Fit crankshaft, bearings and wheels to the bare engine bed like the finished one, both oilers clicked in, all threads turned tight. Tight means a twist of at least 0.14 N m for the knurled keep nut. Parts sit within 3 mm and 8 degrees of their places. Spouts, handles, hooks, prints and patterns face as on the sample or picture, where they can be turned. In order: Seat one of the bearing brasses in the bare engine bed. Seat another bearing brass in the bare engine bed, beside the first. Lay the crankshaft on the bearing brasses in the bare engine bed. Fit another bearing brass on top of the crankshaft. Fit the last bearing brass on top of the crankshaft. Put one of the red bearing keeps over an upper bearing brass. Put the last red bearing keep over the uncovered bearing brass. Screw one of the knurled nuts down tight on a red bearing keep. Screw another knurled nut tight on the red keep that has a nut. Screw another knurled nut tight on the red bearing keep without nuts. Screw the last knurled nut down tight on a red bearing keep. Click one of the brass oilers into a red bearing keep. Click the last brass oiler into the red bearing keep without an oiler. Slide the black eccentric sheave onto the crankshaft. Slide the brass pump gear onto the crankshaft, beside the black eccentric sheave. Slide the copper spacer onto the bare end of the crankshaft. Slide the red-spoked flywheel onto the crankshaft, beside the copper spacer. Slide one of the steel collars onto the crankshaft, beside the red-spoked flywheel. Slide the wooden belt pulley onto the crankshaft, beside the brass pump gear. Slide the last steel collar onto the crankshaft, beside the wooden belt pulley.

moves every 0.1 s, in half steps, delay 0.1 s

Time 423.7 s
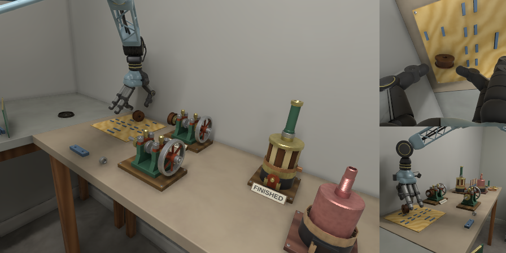C521 R445578504507600506422509438058t500458666i530622660m500540668r470623658e443457397

R501516497517500516500
R499526498513500511500
R497536499
R498540501
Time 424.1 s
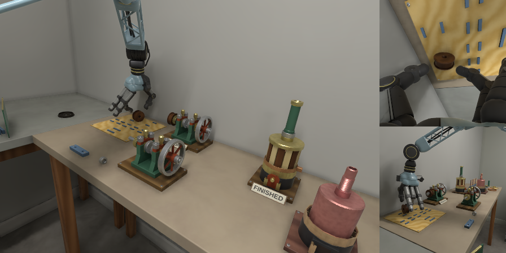C521 R444582504498599517421509439058t500458666i530625657m500540668r470623658e450456392

R500542500
R500542500t500502497m500498497r500501499
R500528500t500505492m500495492
R502514499
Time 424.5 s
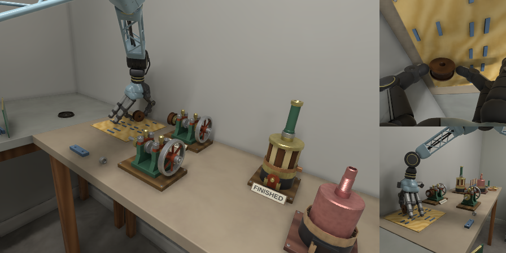C521 R444591504497598517421508439057t500459666i530625657m500539667r470623658e451461394

R501506497m500496496r500502498
Rm500496499
Rt500501500m500496500
R500500500t500502501m500495500
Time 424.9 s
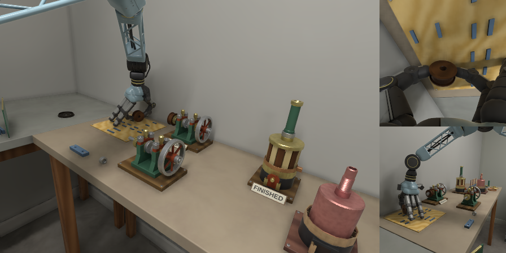C521 R444593504497598517421508439047t500463658i530625657m500534660r470622659e451462395

Rt500500504i500499501m500497499r500502498
Rt500504502i500494505m500491496r500499501
Rt500509500i500493506m500486494r500495504
R500498500t500510497i500492506r500492506
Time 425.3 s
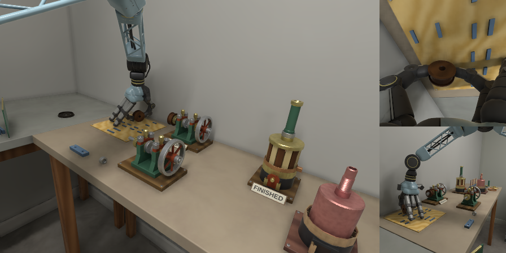C521 R444593504497598517421508439044t500463660i530623658m500530660r470621660e451462395

R500494500t500511495i500492506m500486495r500491507
R500492500t500510493i500492506r500492506
R501488497i500492505r500492505
R501476488500498500500t500509495i500492505
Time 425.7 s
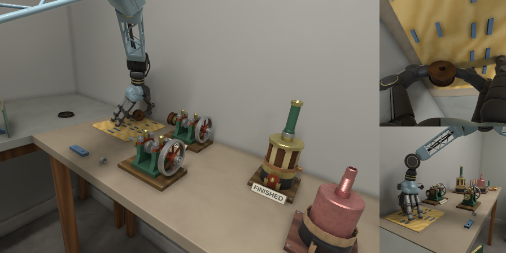C521 R444592504497598517421508439041t500465659i530615665m500529659r470612667e451462395

R500466475i500492505r500496503
R502462444501496502500i500492505r500494504
R504466414499492503500i500492505r500495503
R505472395496490502500i500491504r500500499
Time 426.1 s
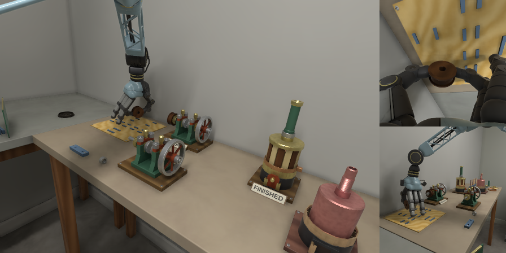C521 R444586498496598518422508438041t500465658i530605671m500530659r470606672e453454389

R505478391496488502500i500493504r500501499
R506484390496488502500i500495502r500498501
R507486387496488505500r500495503
R507490387496488505500
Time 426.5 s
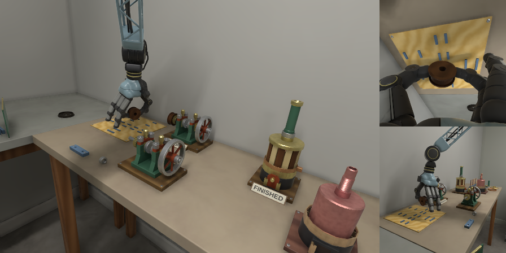C521 R445582478495598517427507432041t500465658i530597675m500530659r470604672e458439375

R507494387495486503500
R508494389495486503500
R510496388496488505500
R513498389496488505500
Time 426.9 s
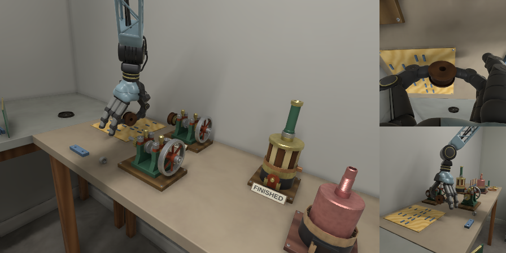C521 R446579454492599514433505425041t500465658i530595676m500530659r470599675e463430360

R515502389496490505500
R515504401497492504500
R517508414496492502500
R518508436496494502500
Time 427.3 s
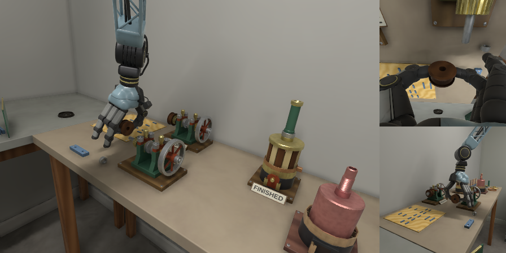C521 R449579428488599511440502420041t500465658i530595676m500530659r470599675e467423345

R518510458
R512508480498498501500
hold
hold
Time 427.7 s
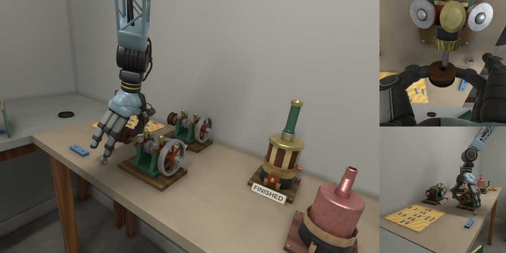C521 R453581418487599510443501418041t500465658i530595676m500530659r470599675e470423339

hold
R501500497
R502500495
R502500492
